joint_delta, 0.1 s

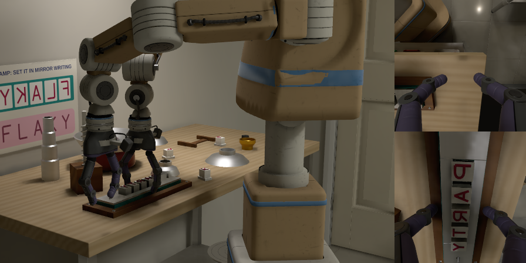R joints 85 -3 -117 78 -62 -1 30, 367 -69 816, 0 1 -100, -78 62 0, 71, tips 0 -44 146, 0 44 147. L joints 90 12 -112 72 -69 6 26, 442 173 867, 0 0 -100, 58 81 0, 41, tips 0 29 146, 0 -28 146. Torso joints 543. Base. Camera 310 1441 1280, -6 -98 -21, -100 6 1

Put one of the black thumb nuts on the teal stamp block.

R520509516527482505514477t500511500i500488500 L500500500500500500500501t500500500i500500500 B500500500
